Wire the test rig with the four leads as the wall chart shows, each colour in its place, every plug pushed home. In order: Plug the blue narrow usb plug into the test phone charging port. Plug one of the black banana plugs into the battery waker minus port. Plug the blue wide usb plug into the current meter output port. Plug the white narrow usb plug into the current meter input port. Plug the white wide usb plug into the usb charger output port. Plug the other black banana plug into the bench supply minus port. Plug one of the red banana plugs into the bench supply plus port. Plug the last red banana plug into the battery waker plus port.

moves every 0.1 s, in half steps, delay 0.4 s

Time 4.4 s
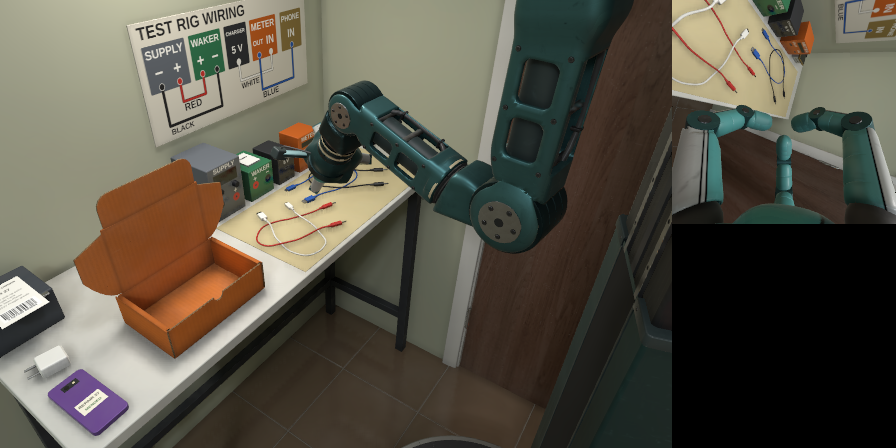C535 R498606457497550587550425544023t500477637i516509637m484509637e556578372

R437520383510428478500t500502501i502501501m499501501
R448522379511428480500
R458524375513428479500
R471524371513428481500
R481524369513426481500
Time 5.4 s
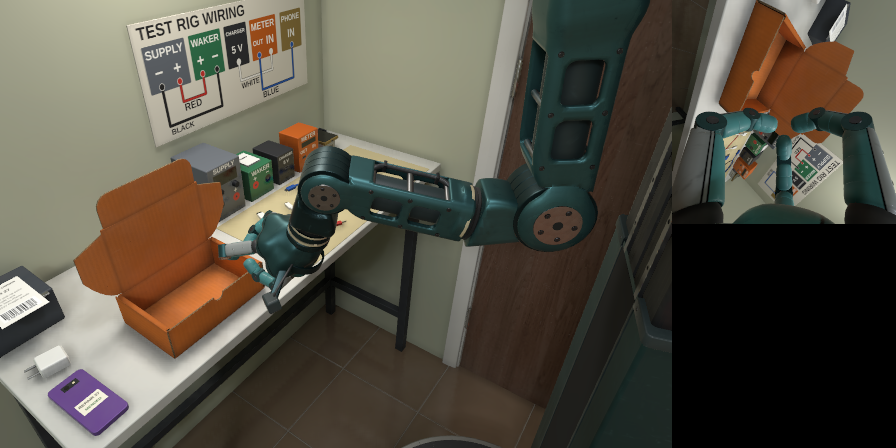C535 R463617395424551540455414525019t500482637i516509636m485509637e565578372

R540524406512440488500
R540520426510450490500
R535516443509460492500
R524510463505472493500
R514506477501482496500
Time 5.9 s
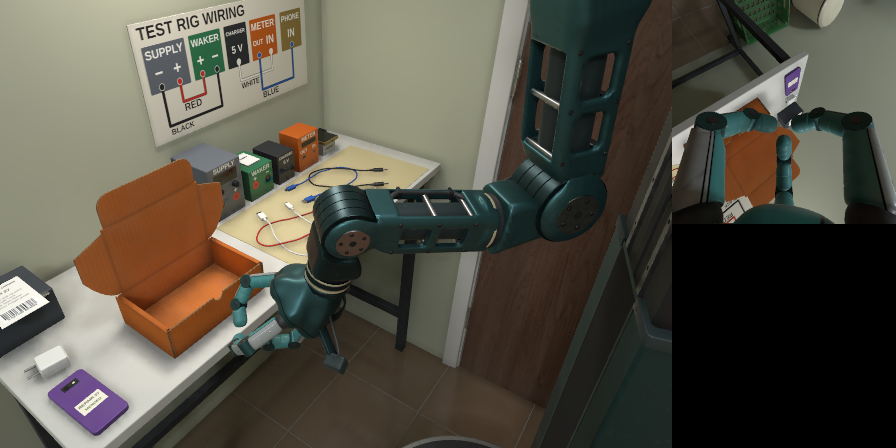C535 R469625361421561496441422478019t500482637i516509637m485509637e568577377

R508504488
R503502495500498500500
hold
hold
hold
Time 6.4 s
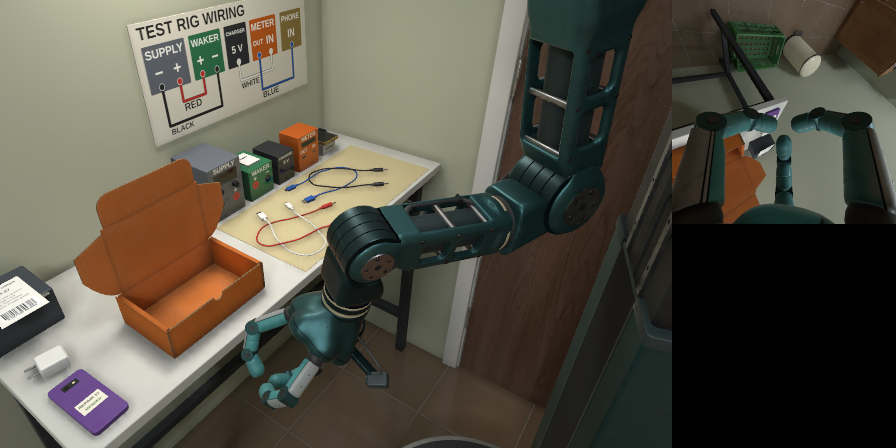C535 R477628347430567476448428454019t500482637i516509637m485509637e569577380

B500500498
B500500491
B500500481
B500500470
R500500502 B500500461
B500500452
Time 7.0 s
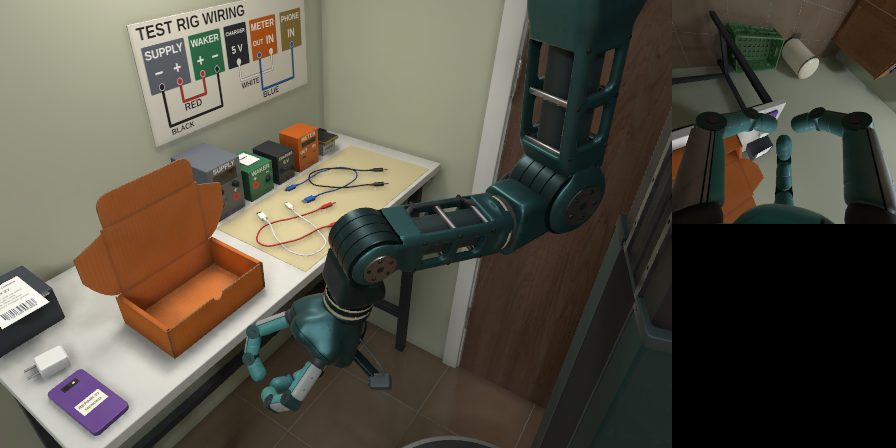C535 R478629346430567475448428454019t500482637i516509637m485509637e569577380

R500500502 B500500444
B500500437
B500500431
B500500426
B500500421
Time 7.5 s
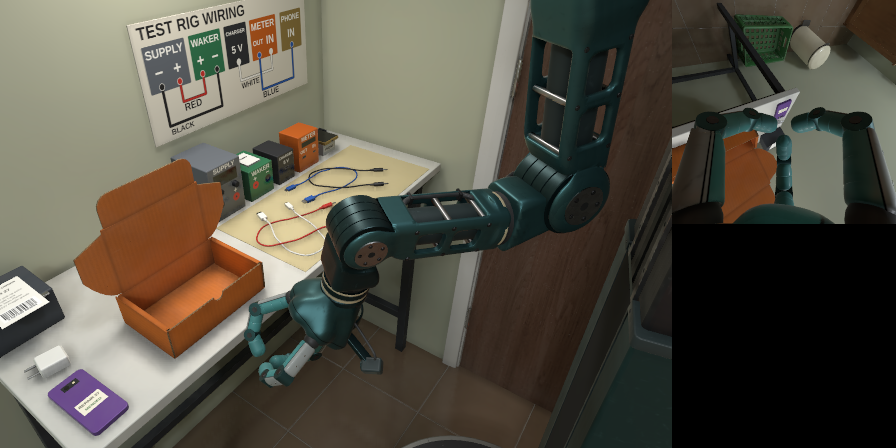C535 R476629357427567483443428460019t500482637i516509637m485509637e571577380

B500500419
B500500417
B500500417
B500500418
B500500421
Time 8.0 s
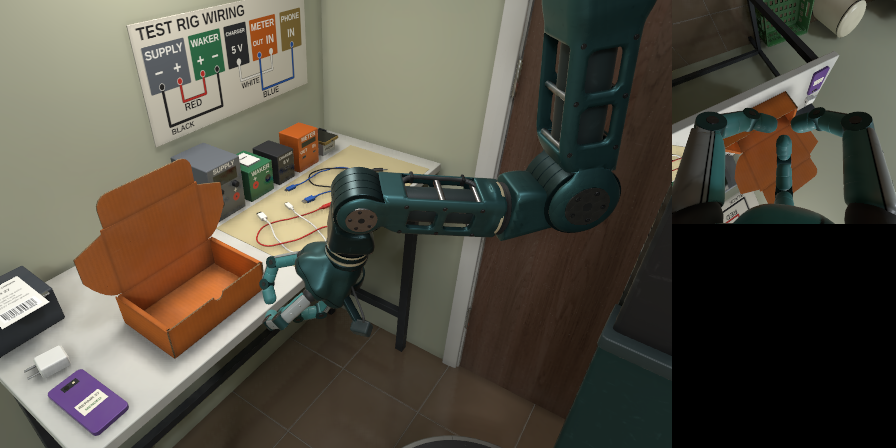C535 R477629383426567503435428476019t500482637i516509637m485509637e575577380

B500500424
B500500429
B500500435
B500500442
B500500449
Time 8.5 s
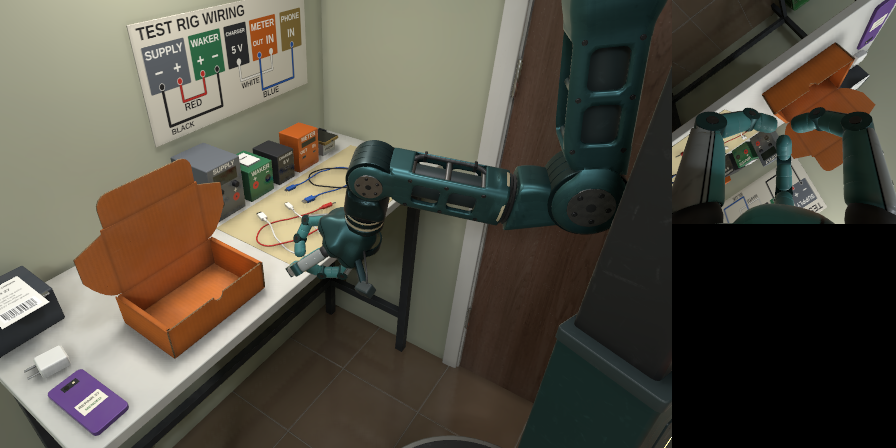C535 R486629411430567525431428497019t500482637i516509637m485509637e579577379

B500500458
B500500467
B500500477
B500500487
R498500498 B502500496
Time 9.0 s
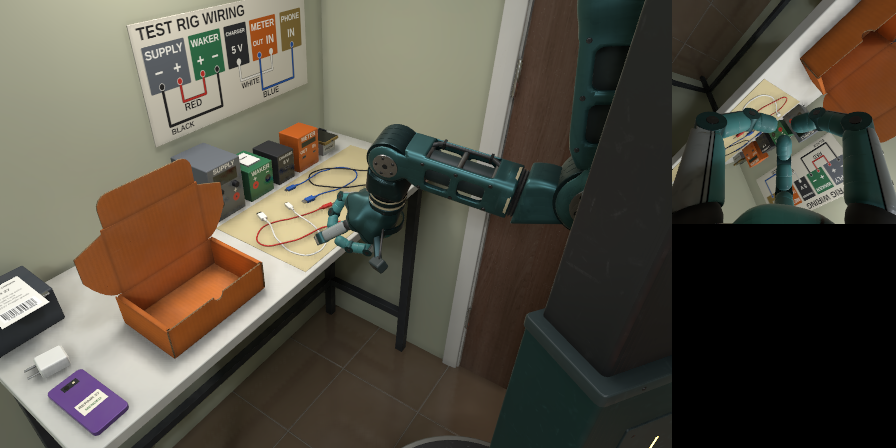C535 R499629429437567540432428513019t500482637i516509637m485509637e581577378

B509500500
B519500501
B530500501
B540500501
B549500500
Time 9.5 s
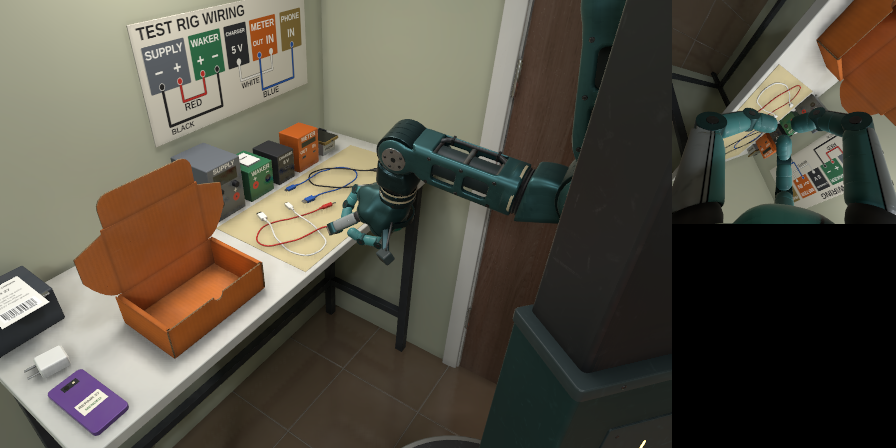C535 R504629435441567545433428518019t500482637i516509637m485509637e582577377

B556500500
B562500500
B566500500
B568500500
B569500500
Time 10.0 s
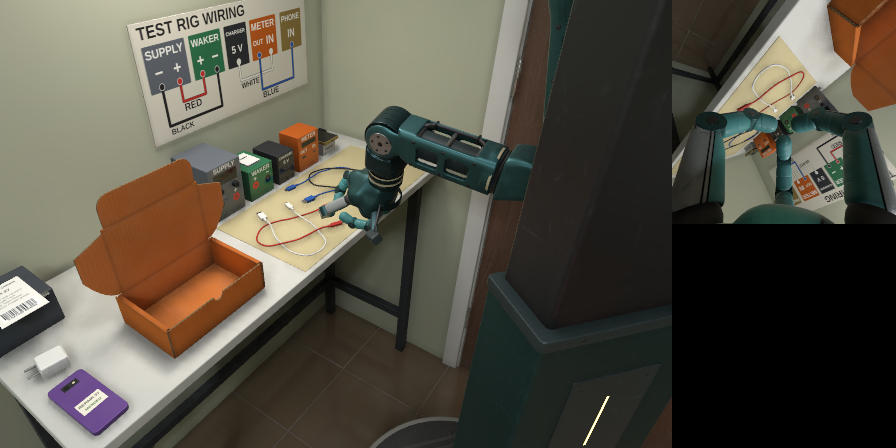C535 R499629451440567545433428518019t500482637i516509637m485509637e578577394

B568500500
B565500500
B560500500
B553500500
B546500500
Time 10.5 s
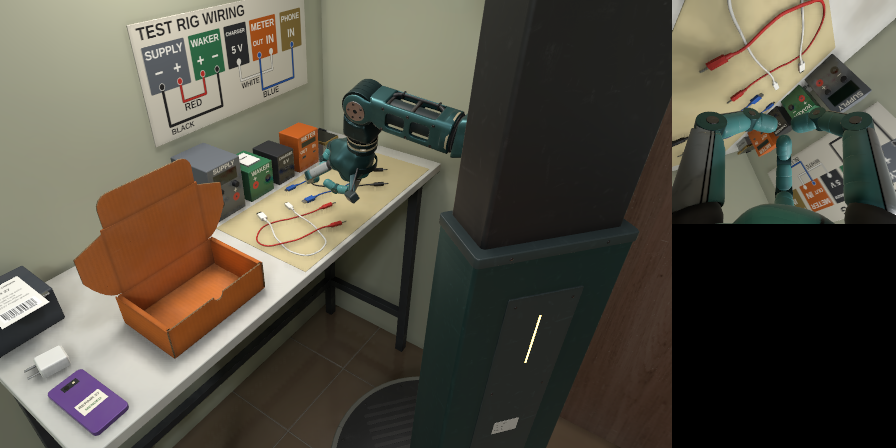C535 R491629485440567545433428518019t500482637i516509637m485509637e569577427

B537500500
B527500500
B516500500
hold
hold
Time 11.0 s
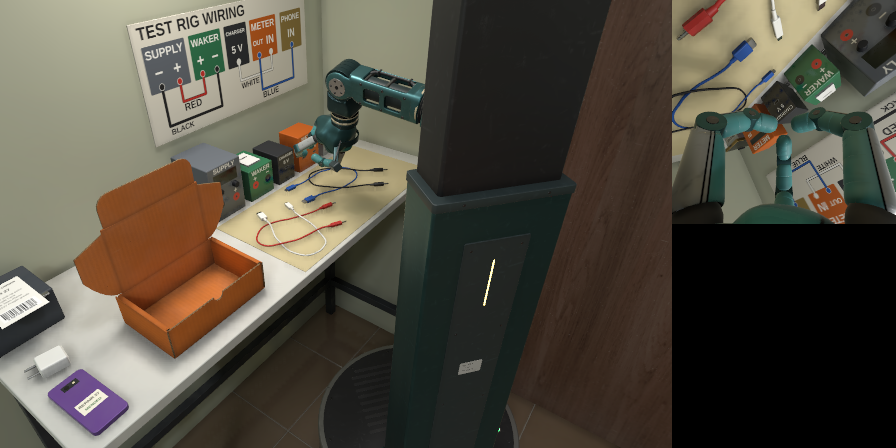C535 R483629515441567544433428518019t500482637i516509637m485509637e562577457

hold
hold
hold
hold
hold
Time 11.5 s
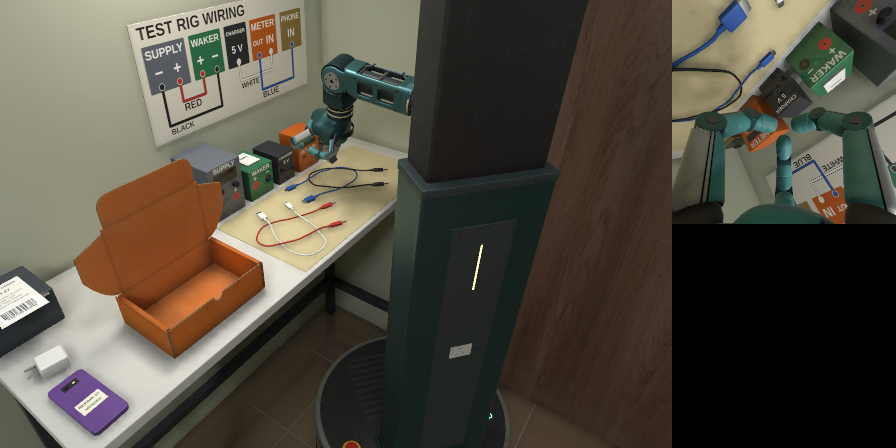C535 R481629522440567545433428518019t500482637i516509637m485509637e560577465

hold
Rt500499503
Rt500507507
Rt500511503
Rt500518492
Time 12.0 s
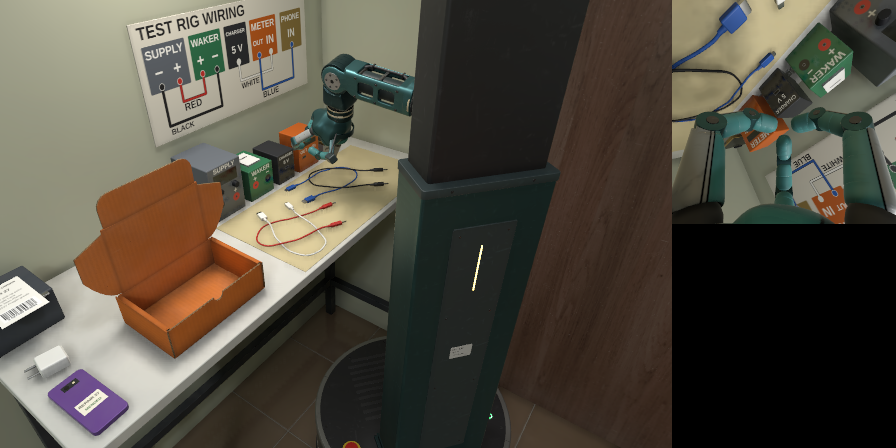C535 R481629522441567545433428518019t500482637i516509637m485509637e560577464

Rt500520488
Rt500519487
Rt500517486
Rt500516485
Rt500514484
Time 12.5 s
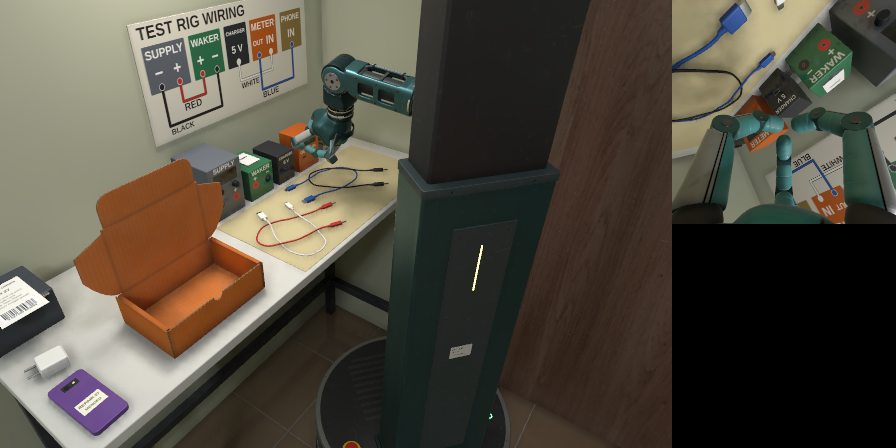C535 R481629522440567545433428518012t500493640i516509637m485509637e560577464

Rt500513486
Rt500509489
Rt500505494
R500502500
R496508503498502498500
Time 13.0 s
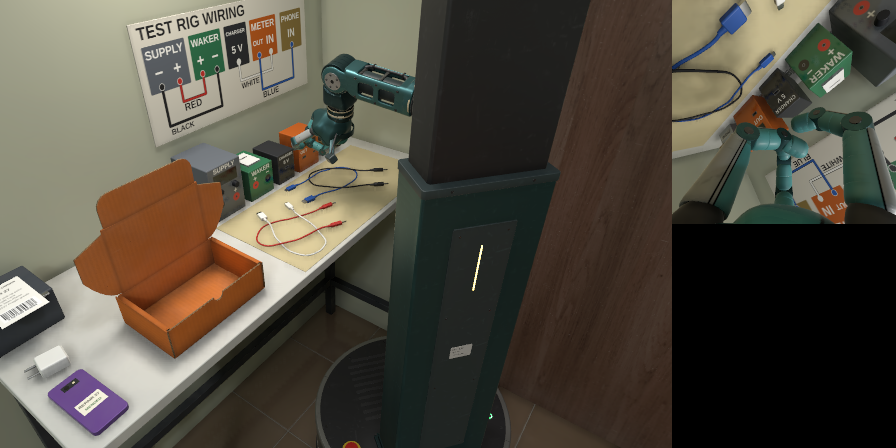C535 R481629522440567545433428518021t500521617i516509637m485509637e560577464

R493518505493504497500
R489534508487508494500
R484548511482512491500t500499498
R478558514478516490500t500499497
R476562514476516490500
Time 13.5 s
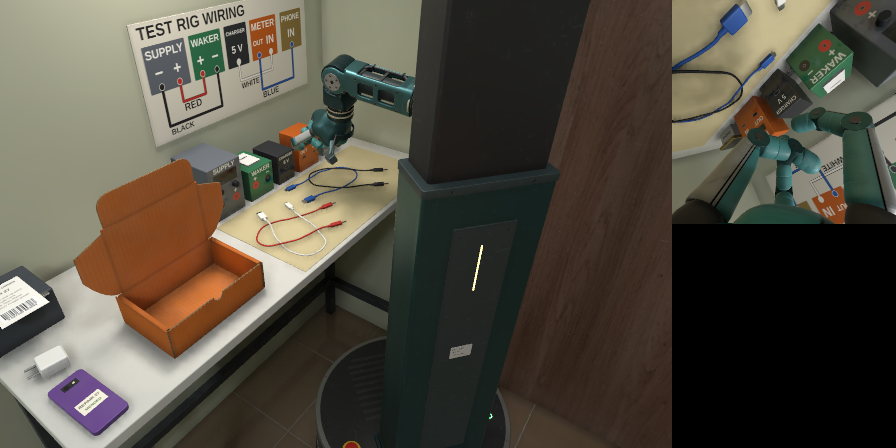C535 R481629522441567545433428518027t500530607i516509637m485509637e560577465

R478560514476514492500
R482552513478512492500
R487538508483508495500t500500501
R493524505489504496500
R496512503494502499500t500501502
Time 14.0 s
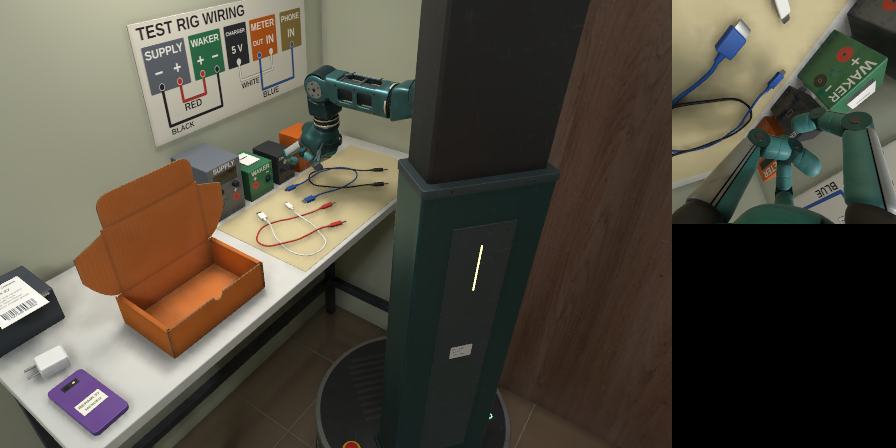C535 R477643525451578539431438537026t500529604i516509637m485509637e547578472

Rt500501502
R500500500500500500500
Rt500500498
Rt500499497
hold
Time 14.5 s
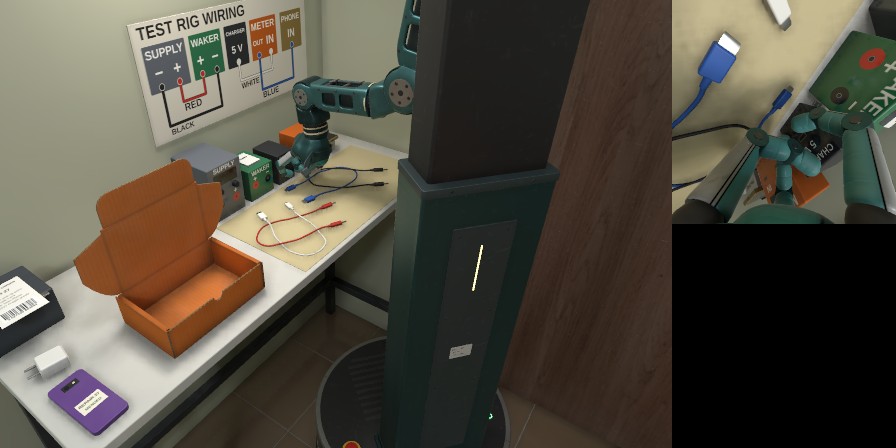C535 R474652527457585531431447549026t500529605i516509637m485509637e538578479

hold
R494506503500500498500
R489512506t500500501
R487518508498500498500
R489522508498500498500t500501502
R493524505498500498500t500501502
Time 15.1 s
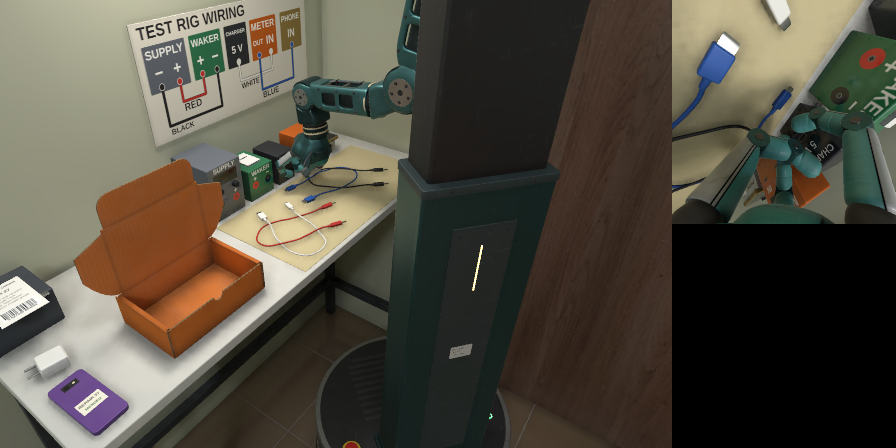C535 R474652527457585531431447549026t500529603i516509637m485509637e538578479

R496524503497500496500
R500518500t500499499
R500512500t500499498
R506506497500500498500
R511500492497500496500t500500499
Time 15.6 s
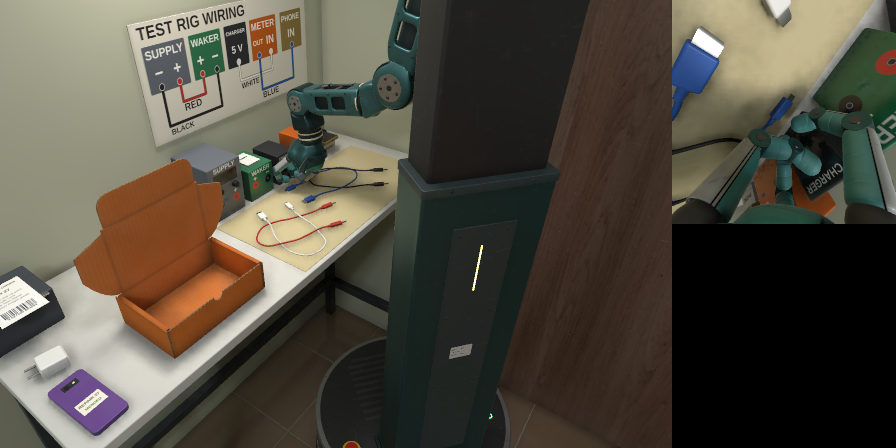C535 R471658528459586530430449550027t500529606i516509637m485509637e533577483

R518500487495500495500
R524500484495500493500t500500501
R525500481495500493500
R523498482495500493500t500500502
R520500484495500495500t500501502
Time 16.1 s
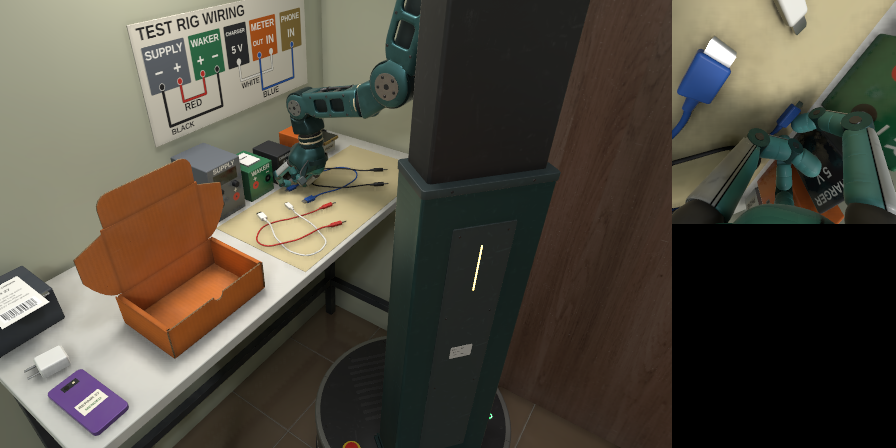C535 R473660527461588528429452551026t500529604i516509637m485509637e532576484

R514498489497500496500
R509496494499498496500t500500498
R502490500500494498500
R498482502500486500500
R500476502500476500500
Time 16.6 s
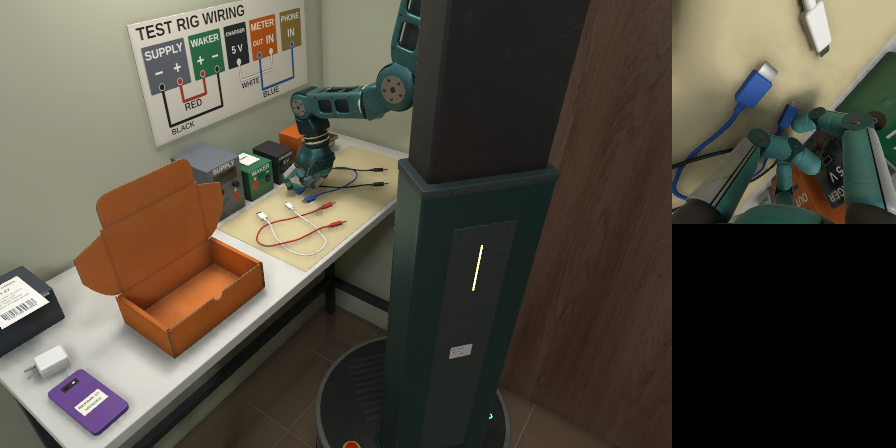C535 R479660523466591524426458553027t500529606i516509637m485509637e535577482

R504476501500468500500
R504478501500462500500t500500501
R504476501500448502500
R506474501500434502500t500500502
R508478501500426502500t500500502
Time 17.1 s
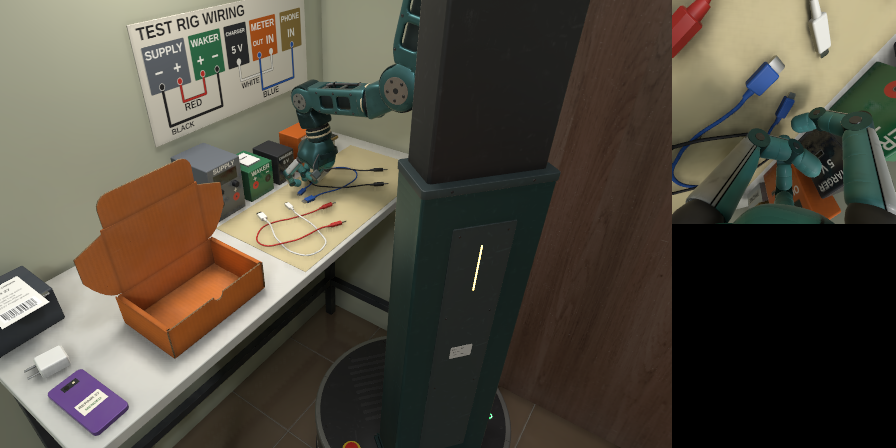C535 R479656523464591519420459543026t500529604i516509637m485509637e536577481

R506484501500426502500
R504488499500426502500t500500498
R502490500500426502500
R504492499500426502500
R504492499500428500500
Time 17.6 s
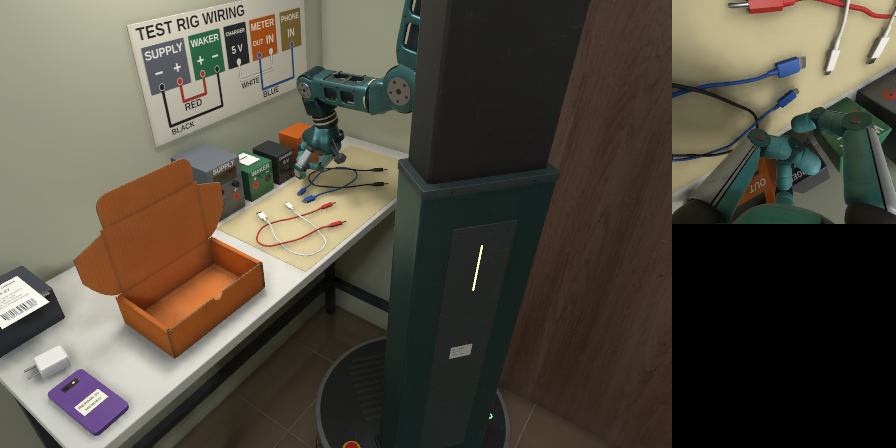C535 R481650522458591497410458495026t500529606i516509637m485509637e538578480

R502492500500440500500
R502494500500456500500t500500501
R502498498500476500500
Rt500500502
Rt500500502
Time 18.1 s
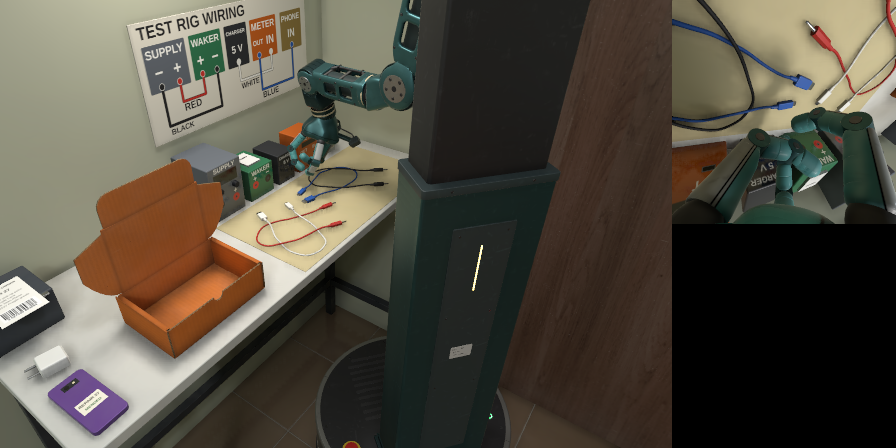C535 R482647522468590471432457440027t500529604i516509637m485509637e536577482

hold
Rt500500498
hold
R500500500500498500500
R498506500504494497500
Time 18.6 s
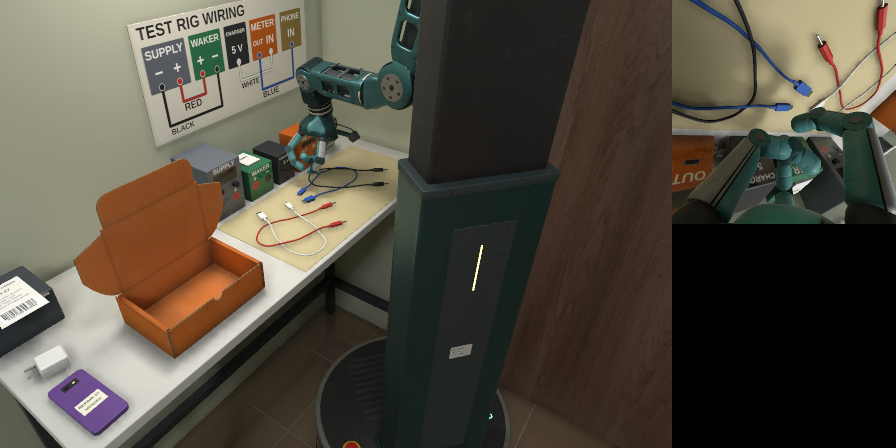C535 R482647521472590467442457431027t500529606i516509637m485509637e535577483

R496512503507490495500
R495522505513482492500t500500501
R493530505516476489500
R493534505518476489500t500500502
R494532503519478491500t500500502
R496528503513486494500
R498526502506494497500t500500498
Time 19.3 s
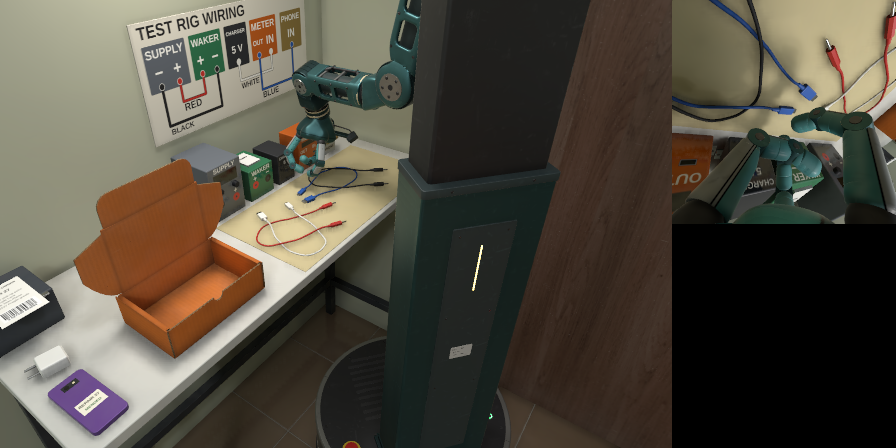C535 R482649522478593469447462424027t500529604i516509637m485509637e534577484

R500520502502498500500
R502514500
hold
hold
Rt500500501
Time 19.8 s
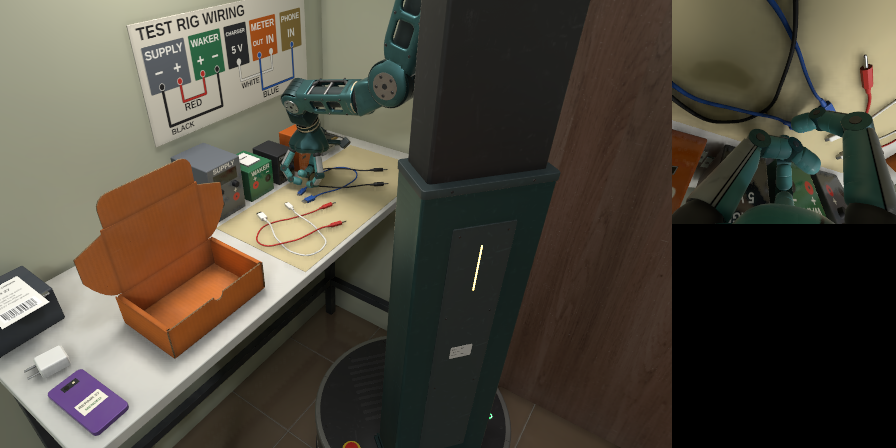C535 R481658523489597478457476413027t500529606i516509637m485509637e530576484

hold
Rt500500502i493496502m507496502
Rt500500502i493496501m508495499
Ri489493491m511493491
Rt500500498i488493490m511493490
Ri489494490m511494490
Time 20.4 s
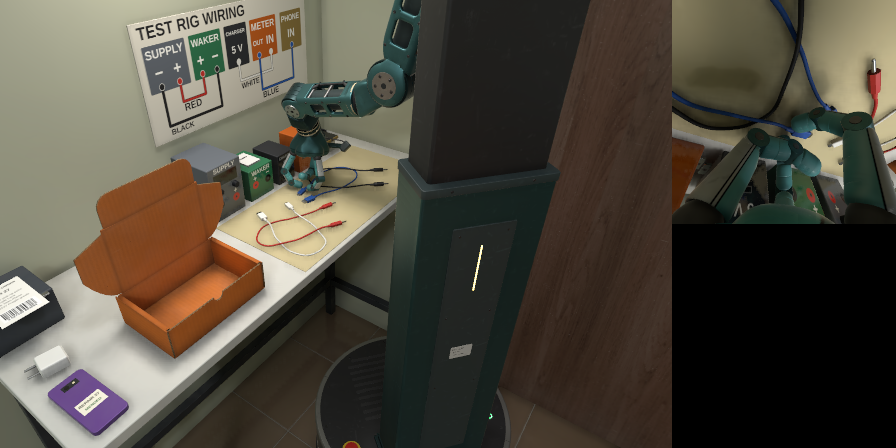C535 R481660523489597479457476413027t500529605i516509637m485509637e530576484

Ri489494490m511494490
hold
hold
hold
Rt500500501
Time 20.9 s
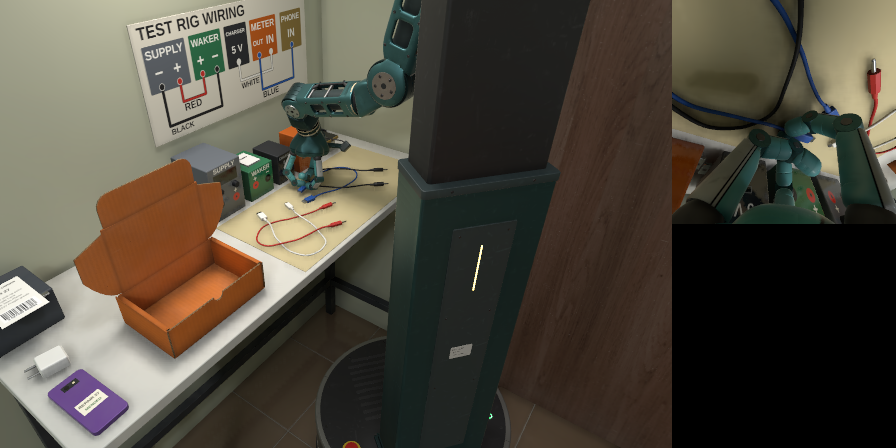C535 R481660523489597479457476413016t500529604i509505635m492505634e530576484

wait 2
R500492500498500500500
R500484500496500503500
R503472504495504507500
R507462507498508511500
R511456516509518519500
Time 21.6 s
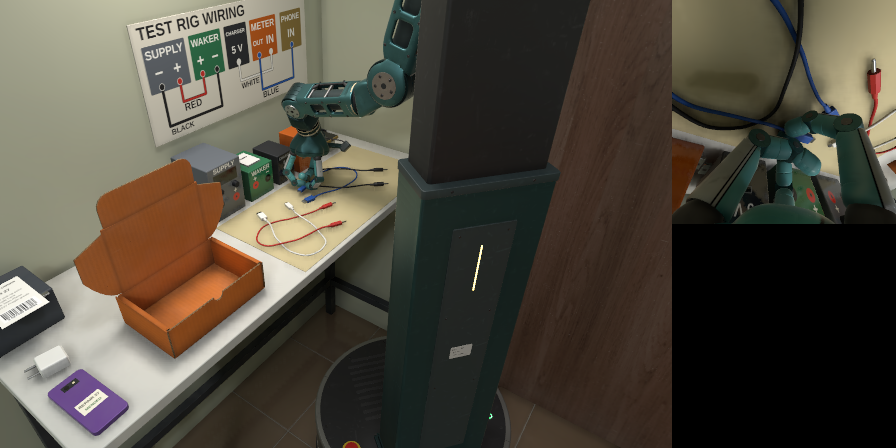C535 R481659523489597478457476413016t500529605i509505634m492505634e530576484

R520456523521528525500
R526458530530538531500
R528460534538544532500
R529466536540548531500
R529474538540548530500
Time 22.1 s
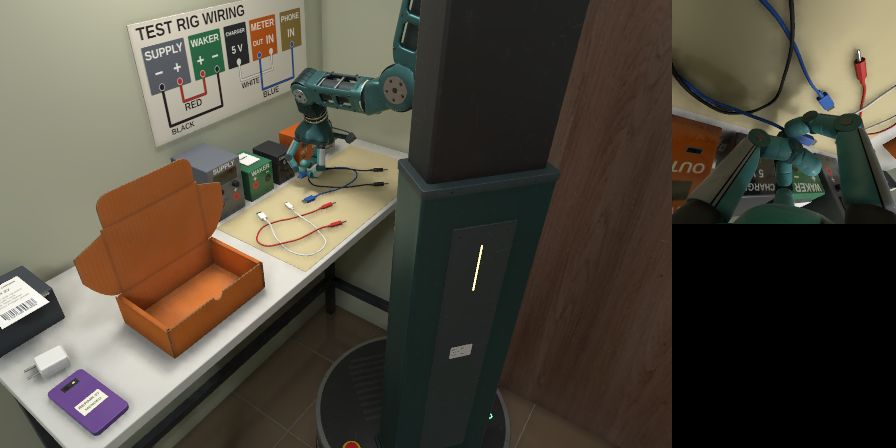C535 R482650526477596483452473416016t500529605i509505634m492505634e536577481

R529486539537548528500
R530494541533548527500
R532500545522546522500
R533500547511546518500
R533500549495544515500
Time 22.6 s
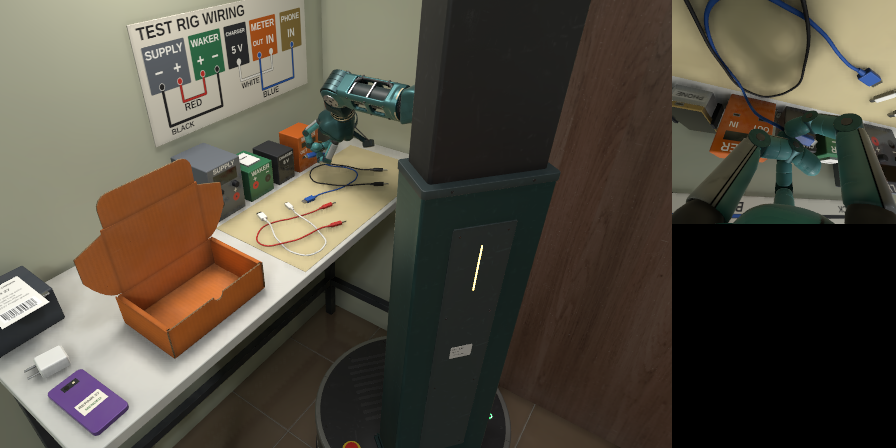C535 R489641536453584528427481434016t500529605i509505634m492505634e553578468

R531502547480542514500
R530502545466542514500
R528504544458544514500
R528506542455546512500
R527512540453546512500
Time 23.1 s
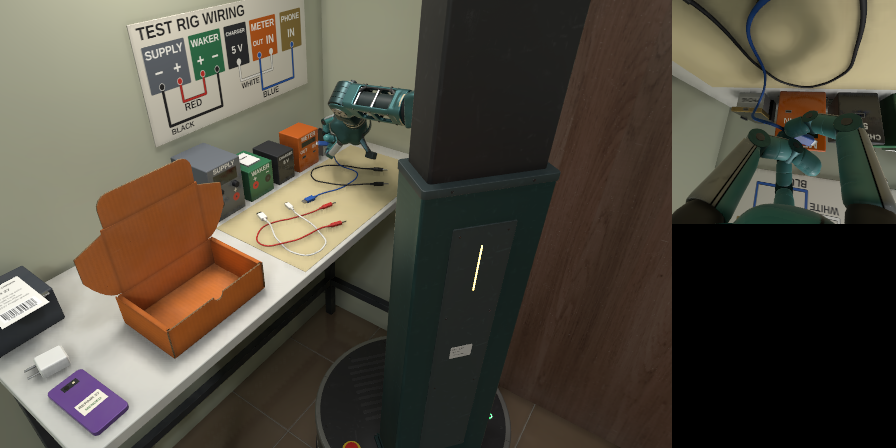C535 R498640549457572555410472466016t500529605i509505634m492505634e553578466

R525514540454548514500
R523516541455548512500
R518520535460542505500
R512524530465532496500
R500526522469520485500
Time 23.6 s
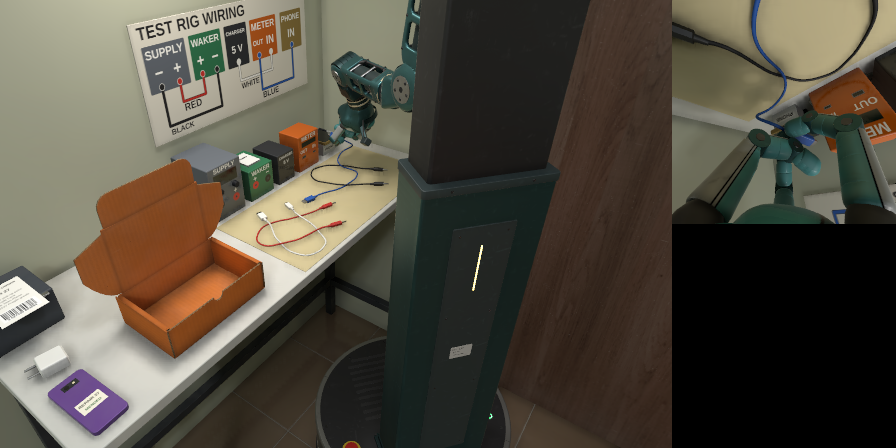C535 R506643560467586540411458519016t500529605i509505634m492505634e542578481

R490526514476508478500
R487520506482502481500
R492512501489500486500
R498506500494500491500
hold
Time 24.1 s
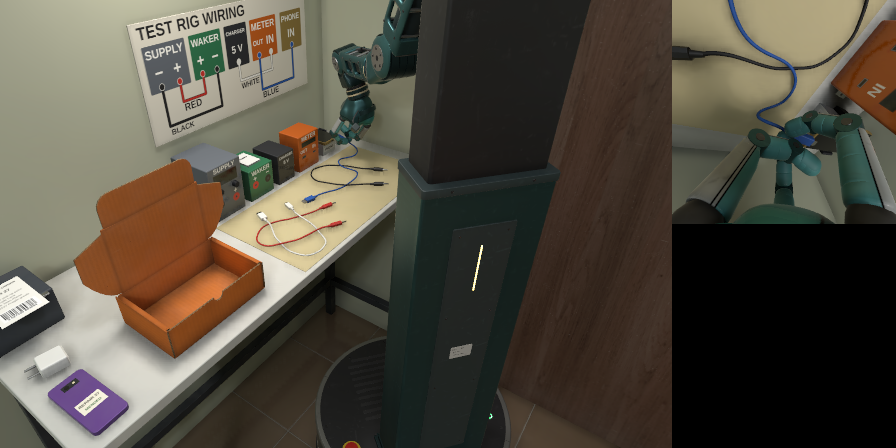C535 R509649567479596519422472556016t500529605i509505634m492505634e533570506

R500500500t500500502
Rt500500499
Rt500499498
hold
Rt500500499
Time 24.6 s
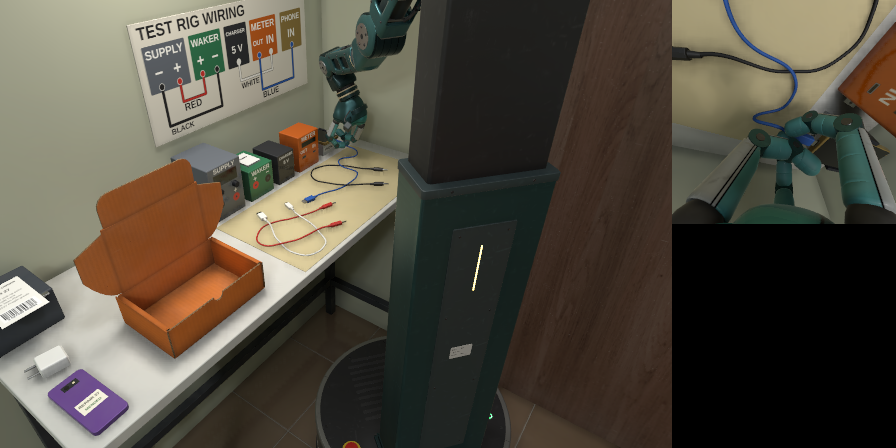C535 R508652568489599512420484558016t500529605i509505634m492505634e525562518

R498502502499504496500
R495504505497506492500
R493502507497506494500
R491500508500502498500
R489500508508500509500
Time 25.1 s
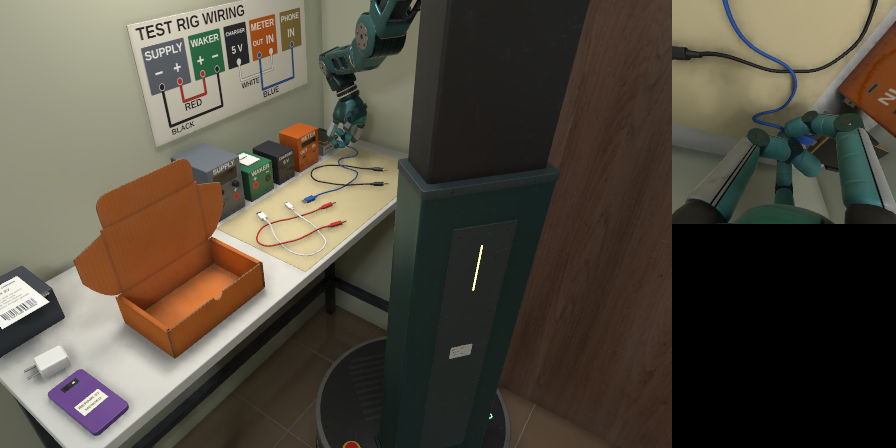C535 R507652568489599512420484558015t500529603i509505634m492505634e525562518

R486498511516498520500
R482494513518498523500
R479492518513500514500
R478494522
R478496522
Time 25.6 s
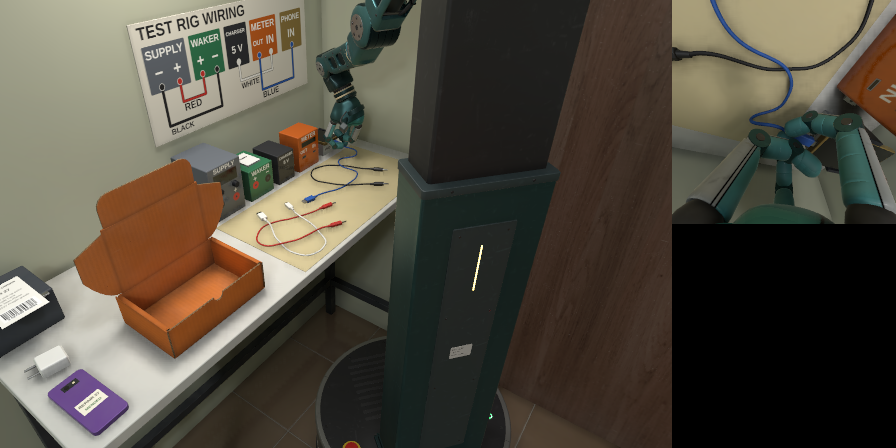C535 R506653569489598514422483560016t500529603i509505634m492505634e522559522

R484496515
R491494508t500500501
R496496503500498500500t500500502
R498500502492500491500
R500502500487500482500t500500502
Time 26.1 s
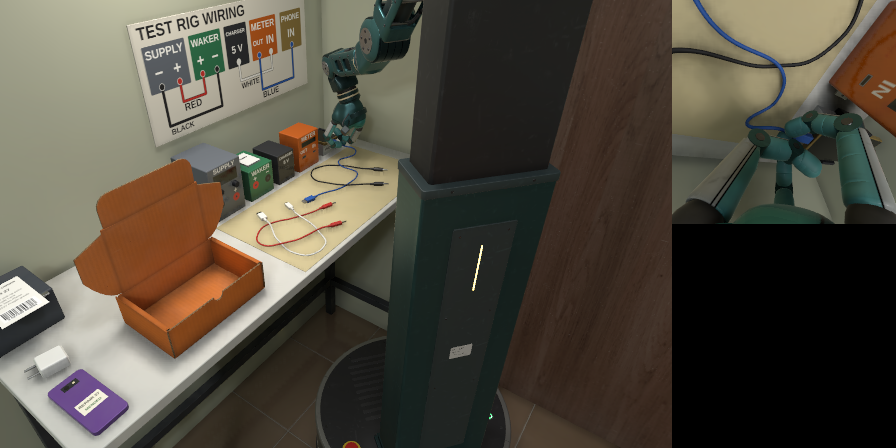C535 R505653570482596519424474559016t500529603i509505633m492505633e526564516

R502500498486500480500
R502500498490500488500
hold
hold
hold
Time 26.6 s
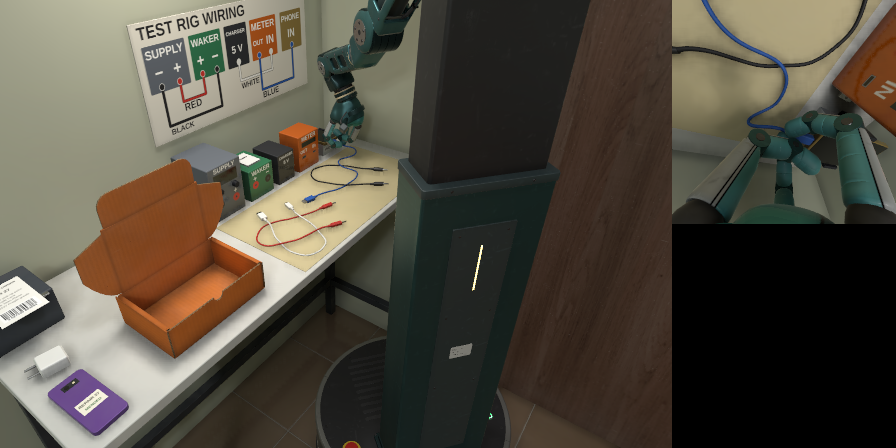C535 R505653570489598514422483560016t500529606i509505633m492505633e524561520

R500500498t500477522i502501504m497502504
R498500500t500454530i508504504m491505504
Ri509505504m490506504
Ri508505502m491505502
R502496500502500502500t500486505i502501500m498501500
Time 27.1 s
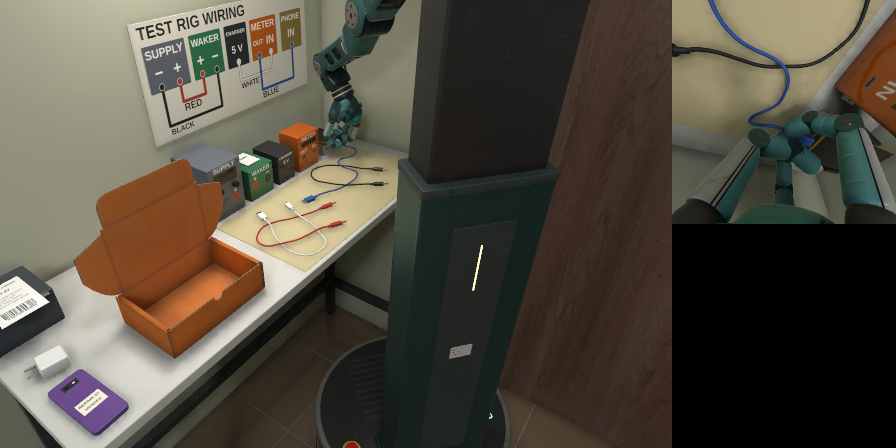C535 R505653570493599511421487560016t500529607i509505633m492505633e519554527

R507490495505500503500t500490504m501499499
R514482487508500509500t500492503i498499499
R518474487510500512500
R520472486511500514500t500499500
R520468484516504520500t500504499
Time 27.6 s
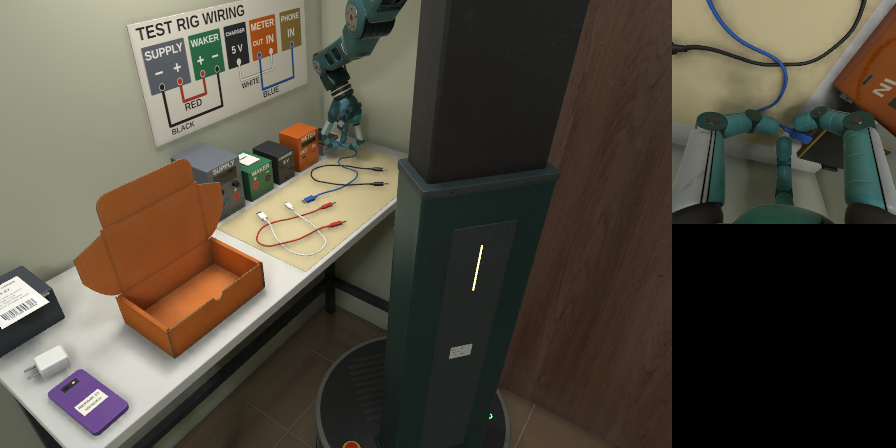C535 R505652570492599512421487560021t500483636i517510638m482510638e520555526

R522464478521512527500
R525464469524524530500t500504499
R519476460523544528500
R513492457521560527500
R508504456517570525500
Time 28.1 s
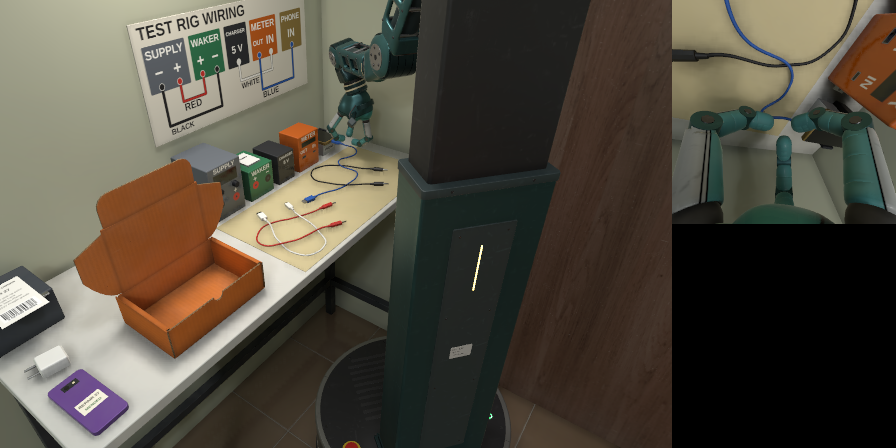C535 R510645566479595523426470560022t500479637i516509637m484509637e532570507

R507506458511572527500
R507504460504570534500
R508502464501566538500
R508502464497564539500
R508500464492562536500
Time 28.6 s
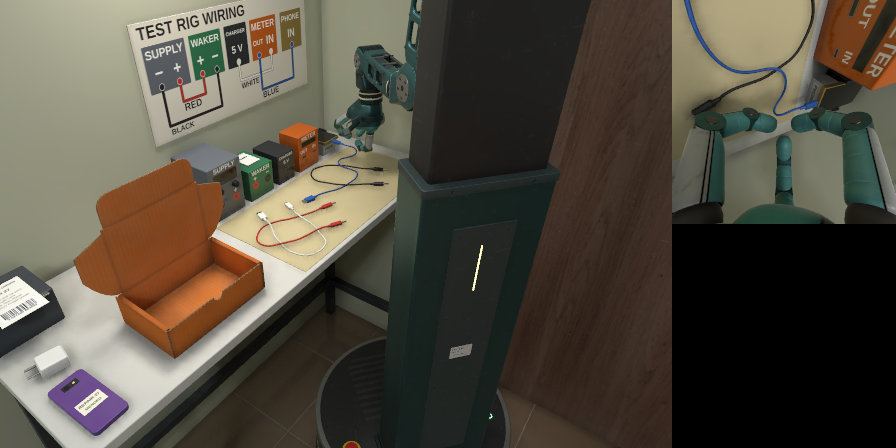C535 R514641557476583551470444577020t500482637i516509637m484509637e543578481

R507498462483560529500
R508498464478558522500
R508498464476560514500
R507500462475562508500
R509502462476566500500
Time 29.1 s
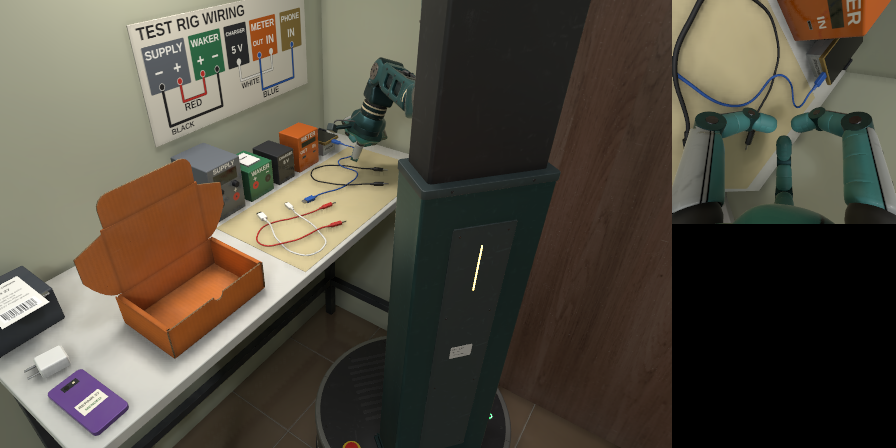C535 R516641547485578560537448577020t500482637i516509637m484509637e549578464

R509508462476570492500
R508514464477572484500
R508518466476572480500
R509520468474570480500
R509518472474562482500
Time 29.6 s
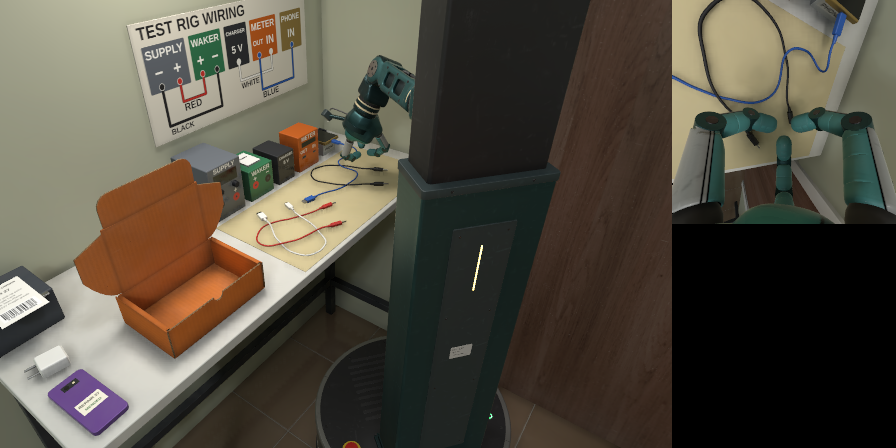C535 R519641537509589544579466551020t500482637i516509637m484509637e551577459

R507514481479544487500
R504508487487526494500
hold
R502500498
R502500500500500500500
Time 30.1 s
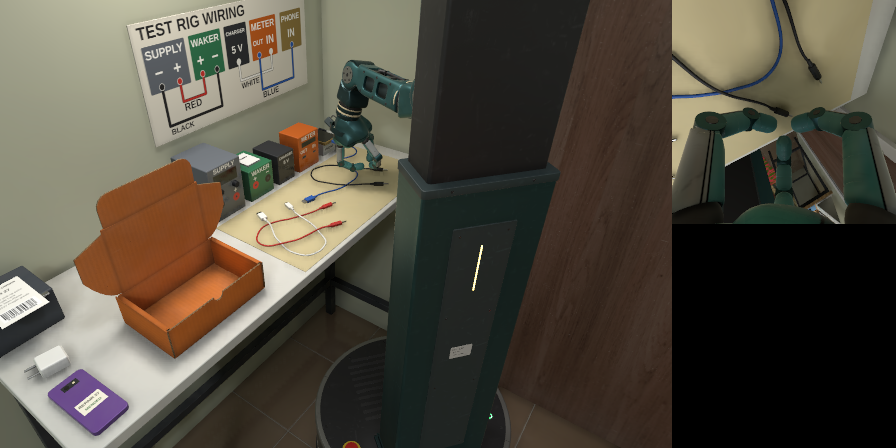C535 R522646528542591508590458507020t500482637i516509637m484509637e549578468

R500500500
hold
Rt500507507
hold
Rt500515498
Rt500519489
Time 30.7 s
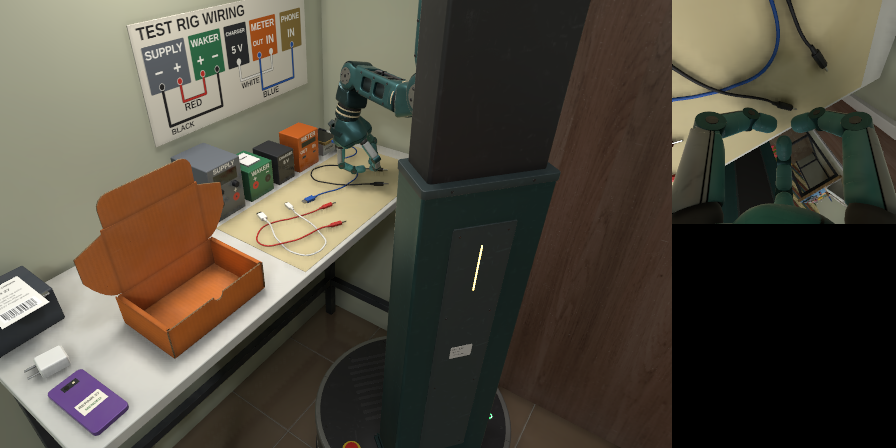C535 R523647526543590501590457502020t500482637i516509637m484509637e548578470

Rt500519488
Rt500518487
Rt500516485
Rt500515484
Rt500514484
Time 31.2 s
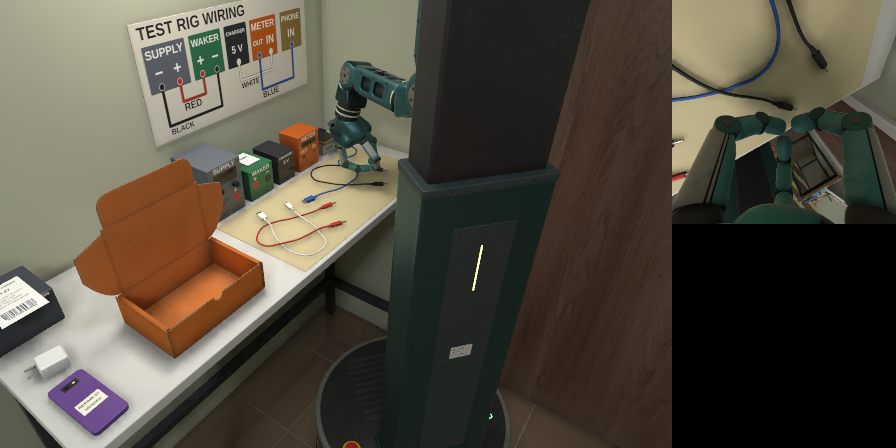C535 R523647526543590501590457502010t500497637i516509637m484509637e548578470

Rt500511487
hold
hold
R500510500501500504500
R502522500499500508500
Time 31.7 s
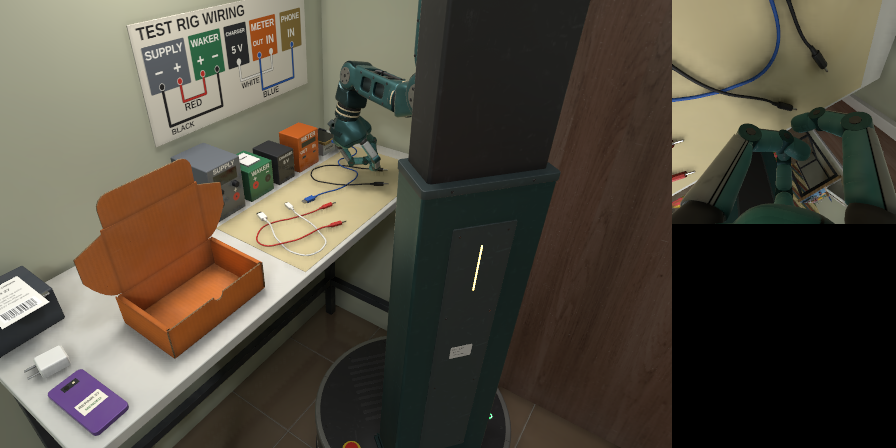C535 R523647526543590501590457502023t500523615i516509637m484509637e548578470

R504536501500500510500
R502544502500500512500
R500542500500500510500t500499498
R500534500499500508500t500499497
R500524502
